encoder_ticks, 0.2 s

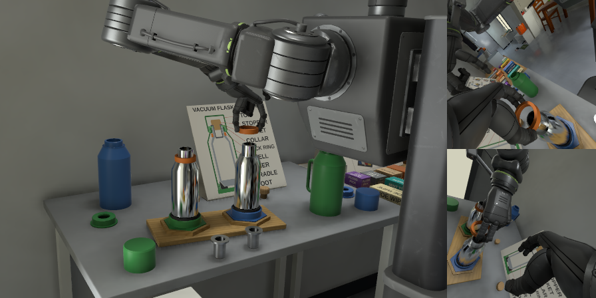R joints 95 64 -84 135 75 -68 43, 427 -144 330, 0 1 -100, 85 53 0, 54, tips 13 6 105, 20 72 106, 5 73 105, -9 34 55, -18 33 50. L joints 103 29 -107 106 123 -47 -44, 413 -21 264, 0 0 -100, 28 96 0, 45, tips 13 -9 104, 20 -67 105, 5 -66 105, -9 -36 47, -18 -35 42. Torso joints 753. Base. Camera -402 738 501, 74 -62 -26, -63 -77 3
3133,2771,1098,3580,2905,1278,2541,54,13,6,105,20,72,106,5,73,105,-9,34,55,-18,33,50,3218,2379,826,3259,3453,1516,1546,45,13,-9,104,20,-67,105,5,-66,105,-9,-36,47,-18,-35,42,753,0,0,2048

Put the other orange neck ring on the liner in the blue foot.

3147,2788,1109,3565,2934,1266,2520,54,13,6,105,20,73,106,5,73,105,-9,34,55,-18,32,50,3202,2360,803,3251,3436,1551,1545,31,13,-26,102,19,-58,104,5,-59,104,-8,-35,47,-18,-35,42,753,0,0,2048
